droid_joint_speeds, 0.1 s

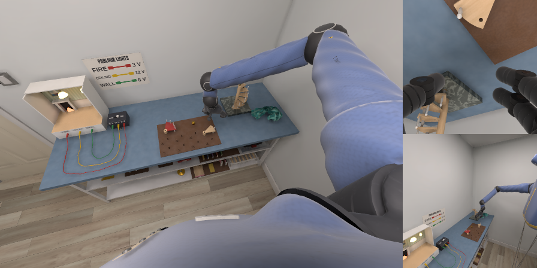R joints 86 36 -117 101 -68 -37 104, 805 -294 151, 38 -29 -88, 63 78 2, 64, tips 0 -44 176, 15 42 178, -15 42 178. Torso joints 928. Base. Head -14 54. Camera 129 -25 933, 56 -14 -82, -25 -97 0

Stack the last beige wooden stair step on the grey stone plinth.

[-0.09, -0.52, -0.13, -0.12, -0.43, 0.16, 1.20, 0.58, 0.000, 0.000, 0.000, 0.000, 0.000, 0.000, 0.000, 0.000, 0.000, -0.004, 0.000, 0.000, 0.00, 0.00, 0.00]
